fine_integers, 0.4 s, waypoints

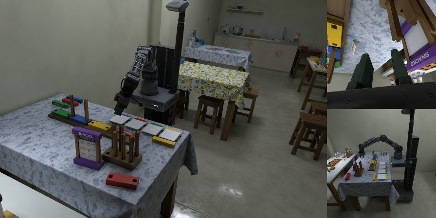R 650 118 261, 22 -31 -93, 80 60 -1, 34. Base. Camera 1620 806 839, -83 -36 -42, -43 90 8
65017,11791,26082,12513,24892,-2565,3438,0,0,0

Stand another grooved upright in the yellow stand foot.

67345,19356,25117,6376,26927,-1313,3438,0,0,-2
